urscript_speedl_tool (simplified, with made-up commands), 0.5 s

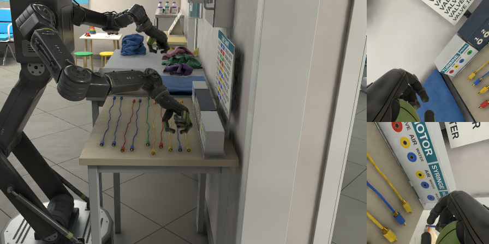R -3 530 1321, 2 84 -54, 100 1 4, 6, tips 18 32 106, 18 62 108, 6 43 75, -10 40 66, -21 39 60. L -107 362 1939, -2 95 32, -100 0 -6, 5, tips 18 -32 106, 18 -62 108, 6 -43 75, -10 -40 66, -21 -39 60. Base. Camera 597, 1 34 94, 100 -3 0

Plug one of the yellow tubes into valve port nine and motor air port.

right: speedl(in_tool([0.009, 0.017, 0.014, 0.00, 0.00, 0.00]), a=5)
right: rq_move(240)
right: set_thumb([0.000, 0.000, 0.000])
right: set_index([0.000, 0.000, 0.000])
right: set_middle([0.000, 0.000, 0.000])
right: set_ring([0.000, 0.000, 0.000])
right: set_little([0.000, 0.000, 0.000])
left: speedl(in_tool([0.102, -0.106, 0.160, 0.00, -0.26, 0.01]), a=5)
left: rq_move(240)
left: set_thumb([0.000, 0.000, 0.000])
left: set_index([0.000, 0.000, 0.000])
left: set_middle([0.000, 0.000, 0.000])
left: set_ring([0.000, 0.000, 0.000])
left: set_little([0.000, 0.000, 0.000])
set_base([0.000, 0.000, 0.000])
